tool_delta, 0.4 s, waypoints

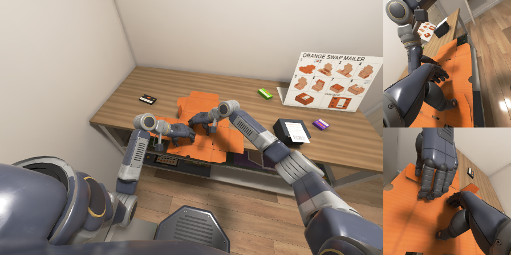R 40 599 433, -1 100 2, -90 -1 43, 83, tips 14 -2 125, 21 96 125, 4 96 125, -13 97 122, -28 98 106. L -35 586 350, 13 99 4, -95 14 -27, 60, tips 16 -10 124, 21 -84 125, 4 -84 125, -12 -85 121, -28 -87 109. Base. Head 12 53. Camera 615, 0 80 60, 100 0 0

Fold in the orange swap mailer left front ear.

R502499512502501500502t504502500i500500500m498508501r500500500l500500500 L492504438500500500501t500500500i500501500m500500500r500500500l500499501 B501500500
